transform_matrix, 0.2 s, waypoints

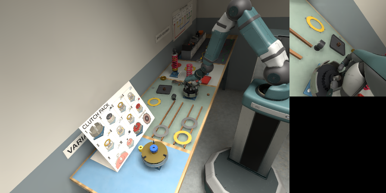R 6 -470 66, -11 0 -99, 1 -100 0, 20, tips 17 22 107, 17 70 108, 6 44 78. Base. Camera 947 61 809, -55 -60 -59, -66 74 -13
matrix: 0.994 0.014 -0.110 0.006 0.014 -1.000 0.001 -0.470 -0.110 -0.003 -0.994 0.066; gripper: 0.020; thumb: 0.017 0.022 0.107; index: 0.017 0.070 0.108; middle: 0.006 0.044 0.078
base: 0.000 0.000 0.000

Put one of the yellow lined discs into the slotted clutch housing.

matrix: 0.966 0.243 -0.083 0.131 0.242 -0.970 -0.027 -0.428 -0.088 0.006 -0.996 0.080; gripper: 0.015; thumb: 0.017 0.023 0.107; index: 0.017 0.069 0.107; middle: 0.006 0.043 0.075
